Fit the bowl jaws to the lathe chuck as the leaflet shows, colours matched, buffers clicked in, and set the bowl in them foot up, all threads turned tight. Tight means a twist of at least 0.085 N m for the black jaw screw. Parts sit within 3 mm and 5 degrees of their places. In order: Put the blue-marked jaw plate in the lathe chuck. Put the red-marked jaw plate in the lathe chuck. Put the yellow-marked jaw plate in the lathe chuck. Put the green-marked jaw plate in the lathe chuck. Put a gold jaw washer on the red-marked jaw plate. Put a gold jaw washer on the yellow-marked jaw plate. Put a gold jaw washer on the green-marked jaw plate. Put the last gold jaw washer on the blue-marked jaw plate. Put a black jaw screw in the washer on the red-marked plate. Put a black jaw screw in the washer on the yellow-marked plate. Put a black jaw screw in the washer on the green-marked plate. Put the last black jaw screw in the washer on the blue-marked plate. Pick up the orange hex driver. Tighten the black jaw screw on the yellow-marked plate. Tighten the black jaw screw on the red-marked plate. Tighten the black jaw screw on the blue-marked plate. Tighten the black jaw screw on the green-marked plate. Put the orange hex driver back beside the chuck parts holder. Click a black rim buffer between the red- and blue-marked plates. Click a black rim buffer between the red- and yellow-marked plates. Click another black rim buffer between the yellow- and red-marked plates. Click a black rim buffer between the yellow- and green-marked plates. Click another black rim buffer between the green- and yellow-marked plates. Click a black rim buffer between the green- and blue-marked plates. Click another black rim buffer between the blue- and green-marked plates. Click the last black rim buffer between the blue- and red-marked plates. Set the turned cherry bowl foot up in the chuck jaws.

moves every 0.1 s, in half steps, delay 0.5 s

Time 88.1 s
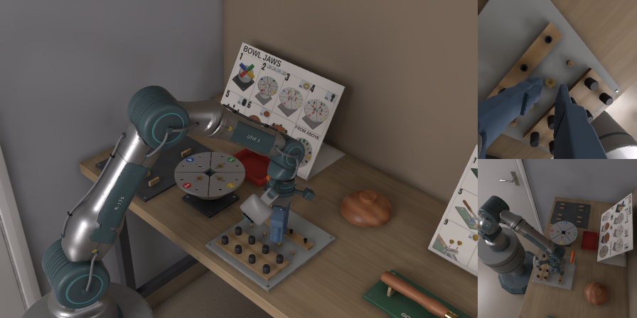C536 R521794565493598480469479407024e455679538

R498514499
R498504499
R498502499501500498494
hold
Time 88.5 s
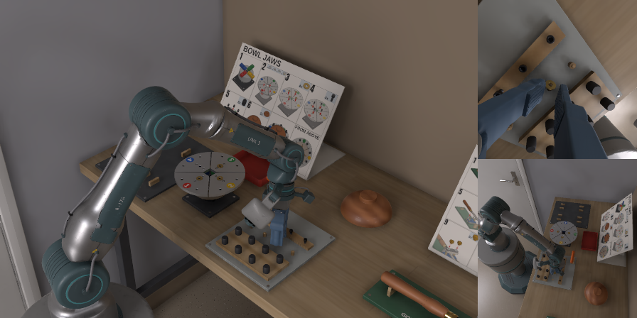C536 R521797565494598480473479406020e456681539

hold
hold
hold
hold
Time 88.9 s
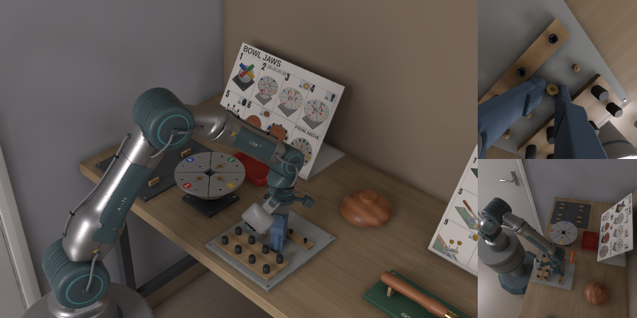C536 R521800565494598480474479406020e457681540

R498480499500500500496
R497458500
R491440506
R481438513
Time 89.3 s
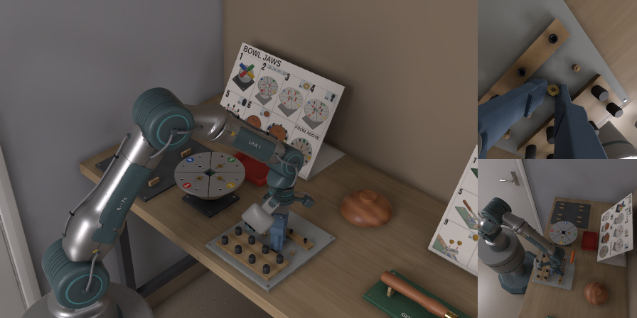C536 R521800565494598480474479406017e457681540

R464438533
R451440551
R440448562
R433456568
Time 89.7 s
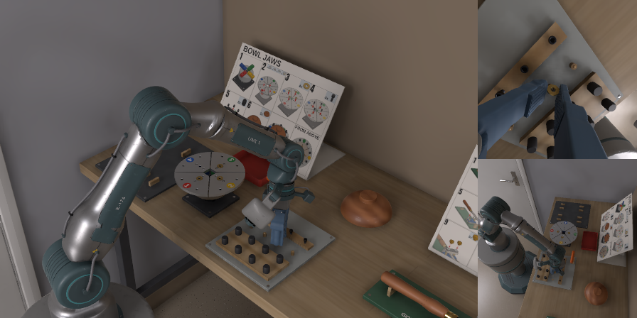C536 R521795565494598480474479406017e455680539

R431466571
R430470573
R429476574
R427478573502500501500
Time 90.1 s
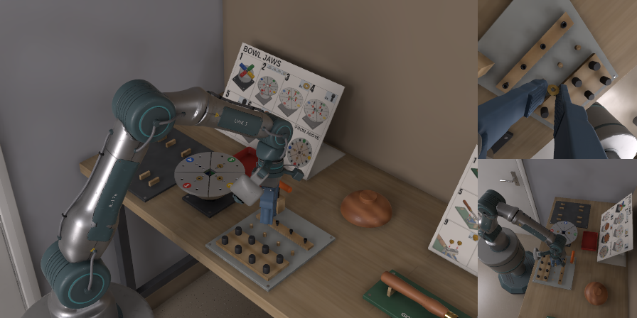C536 R513782574495598480473479406017e447676538

R427482573
R427486573
R427490576
R427492576
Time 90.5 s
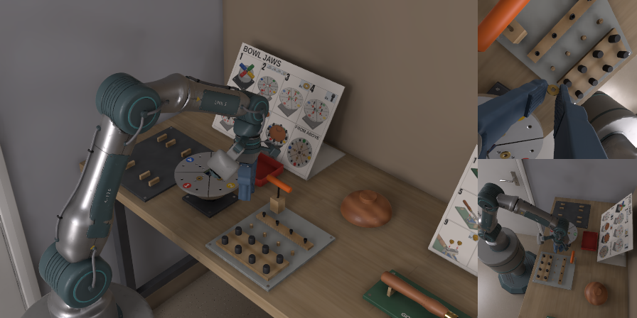C536 R496775591495598479473479406017e438673543

R431496571
R438502561
R455508544
R470512528
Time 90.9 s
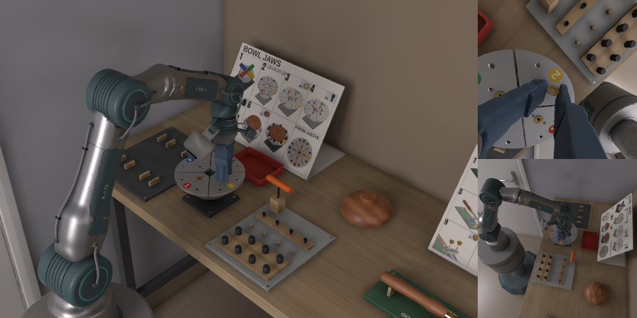C536 R483772605495598479474479406017e434673547

R486508512
hold
R498498499
hold
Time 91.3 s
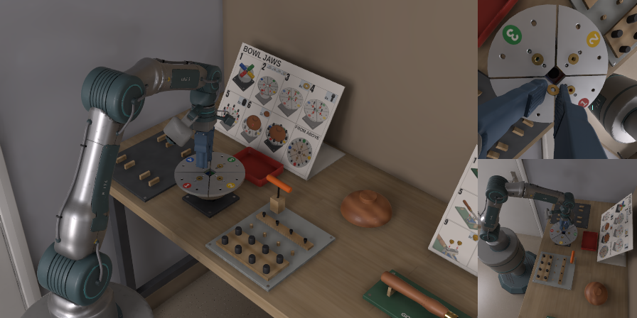C536 R469773620495598479474479406017e429676555

hold
R498504499
R500510500
R502512501
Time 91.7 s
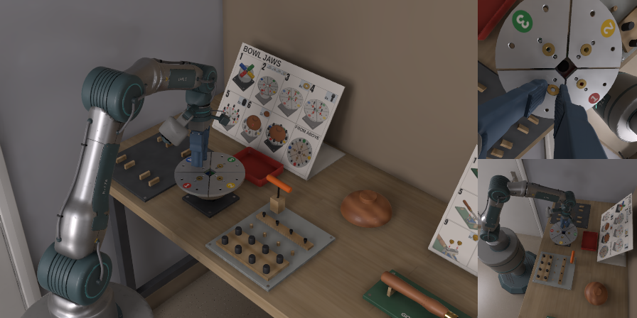C536 R467774622494598480474479406017e429676557

R502512501500500500510
R500506500500500500503
hold
hold
hold
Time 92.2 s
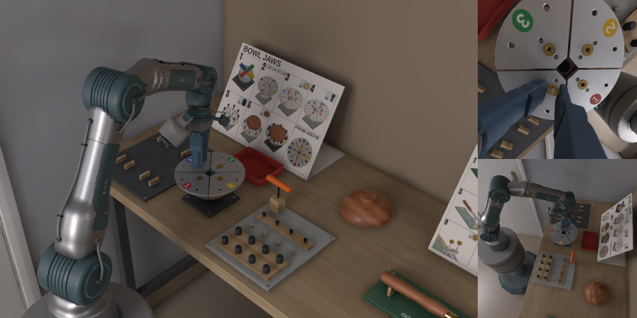C536 R467776623494598480474479406017e430677558

hold
hold
R497490498
R498482496501502498496
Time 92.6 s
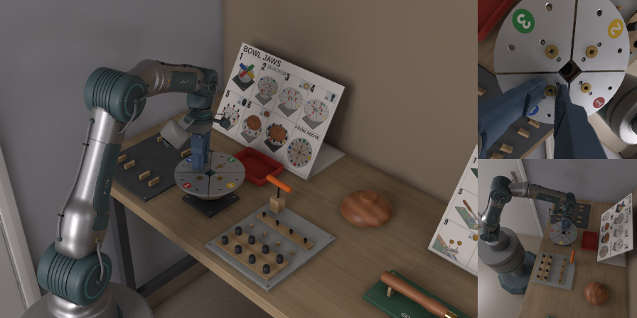C536 R468777623494598480474479406020e430677558

R505472494501518498500
R514470488503536500500
R525476483504558498500
R529482477502576494500
R533488475500586493500
R535492476499588492500
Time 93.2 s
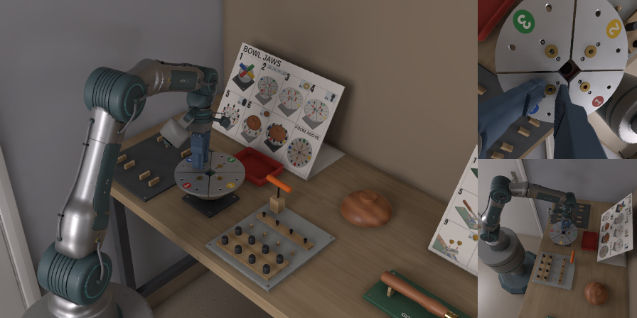C536 R468775623494598480472479406017e430677557

R536496474494588491500
R535498476490588490500
R535500476486588492500
R534500478484588495500
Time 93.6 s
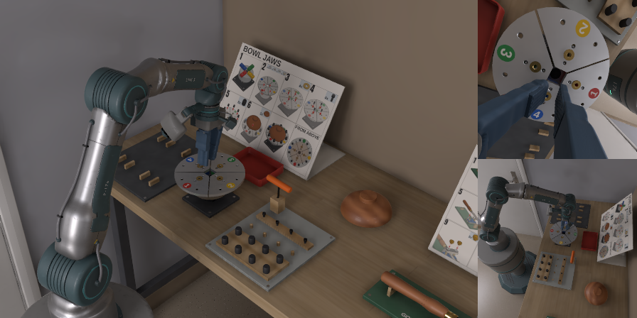C536 R474771619489598485432482429016e432675552

R535502476480588497500
R533502475477586501500
R535504476476586505500
R534506478477584511500
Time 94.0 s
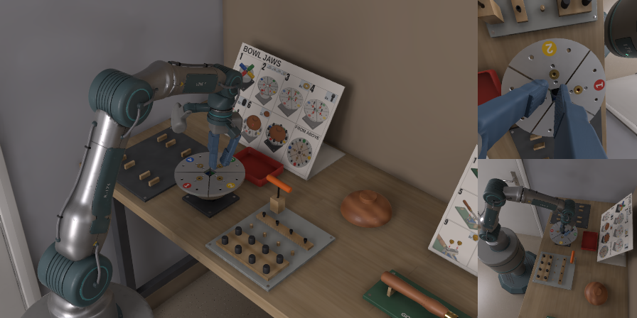C536 R482770614487598488402486487016e436676551

R534508478478584516500
R534508478480582520500
R533508475481582526500
R532510476486580529500
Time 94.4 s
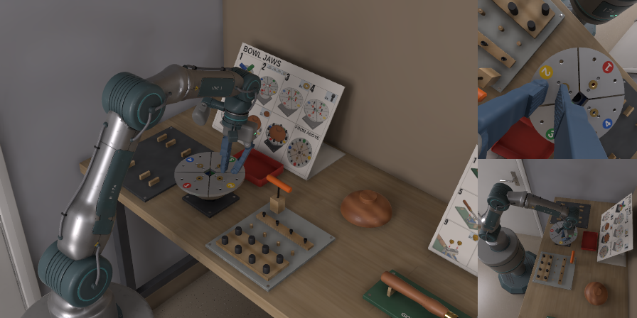C536 R489771610478596483414490551016e444680553

R532512476492580534500
R532512476497578538500
R532516476502576538500
R531522478509572536500
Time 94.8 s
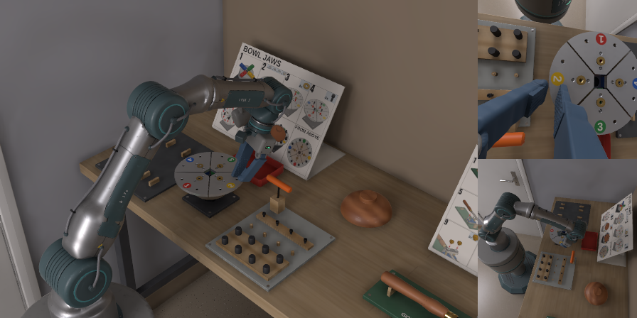C536 R496773606460590486455493589016e454686554

R526526482510560530500
R518530486509544521500
R508542493507524510500
R500548497503508502500
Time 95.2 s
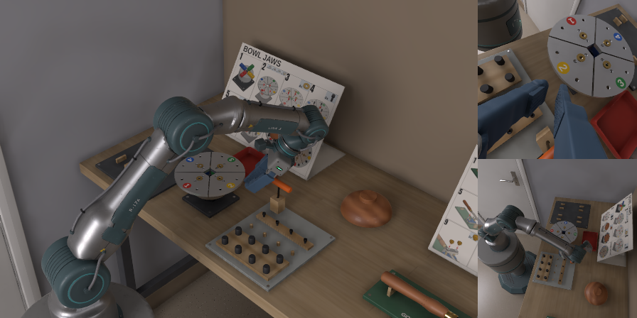C536 R504776601437577511514497599016e468693548

R498532499
R498510499
hold
hold
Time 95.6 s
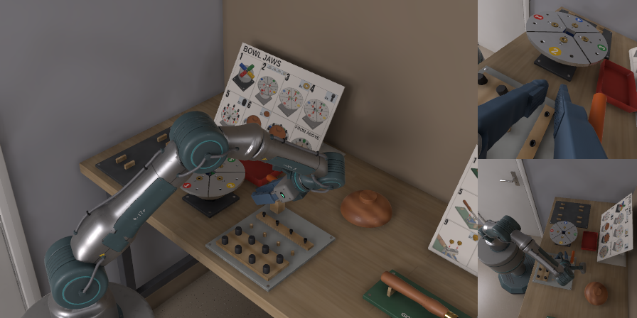C536 R510783598434559546558501582016e476697538

R498504503
R498512506
R496518505
R496520499
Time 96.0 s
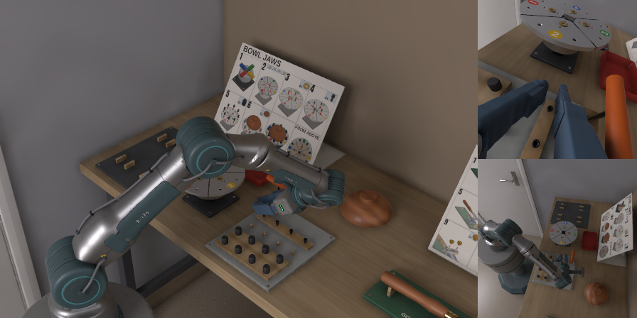C536 R510789598434559547559500581016e478699538

R495518496
R498512496
R498504496
hold
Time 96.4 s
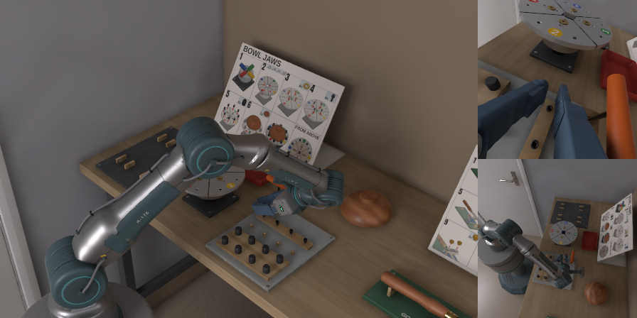C536 R510791599434559547558500581016e479700539

hold
R498498499500500500484
hold
hold
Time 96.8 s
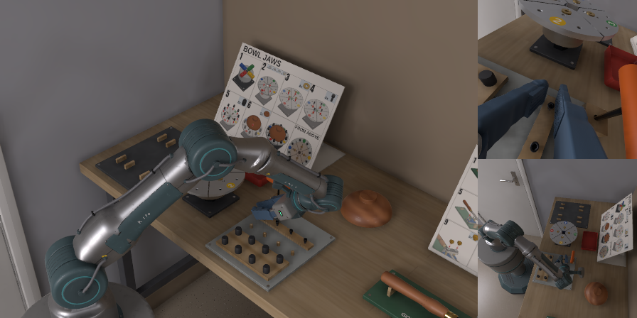C536 R510794599434559547558500581016e480701539

hold
hold
hold
hold
